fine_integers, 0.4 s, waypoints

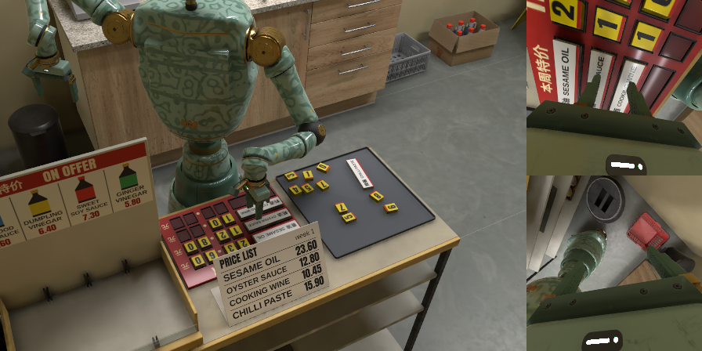R 273 -388 1100, 0 0 -100, 0 -100 0, 110. L 379 285 853, 1 0 -100, -74 -67 -1, 48. Base. Camera 1574 554 2140, -72 -15 -68, -22 97 3
27311,-38803,110012,-31404,7,15,11000,37926,28460,85342,-28633,12777,-87,4783,0,0,0

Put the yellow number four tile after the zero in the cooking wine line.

27298,-38812,110015,-31413,8,16,11000,26569,37668,85347,-28917,12151,64,4783,18,-18,0
